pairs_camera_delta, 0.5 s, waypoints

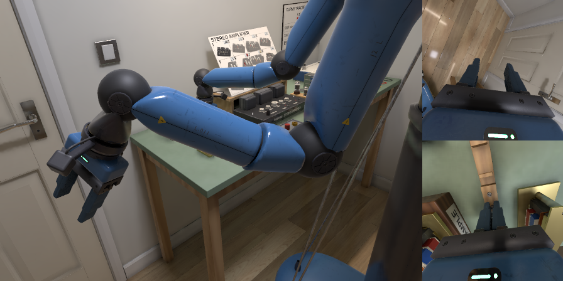R -14 -44 1165, 7 88 47, 63 32 -70, 8. L -240 108 483, -51 78 36, -77 -60 22, 54. Base. Camera 538, -7 -88 -47

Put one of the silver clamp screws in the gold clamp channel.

R: position x=+5 y=-47 z=-36 rotation rx=+0.0 ry=-0.1 rz=+0.1 grip=-8 | base forward=+0 left=+0 turn_left=+0.0
